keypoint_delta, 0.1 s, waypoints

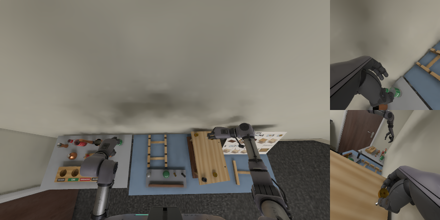R 347 827 129, -23 97 -4, -97 -22 13, 21, tips 15 29 124, 22 65 125, 5 65 124, -12 43 55, -28 40 51. L -306 723 52, -12 99 -7, -7 -8 -99, 42, tips 15 -19 124, 23 -75 126, 5 -75 125, -11 -40 66, -27 -37 59. Base. Head 0 67. Camera 1074, 0 92 39, 100 0 0

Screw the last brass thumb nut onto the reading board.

R506515515484497502512503498t505533486i498481493m500485493r500500500l500500500 L500500500500500504500500495t500500500i500500500m500499501r500500500l500500500 B500500500 E501500
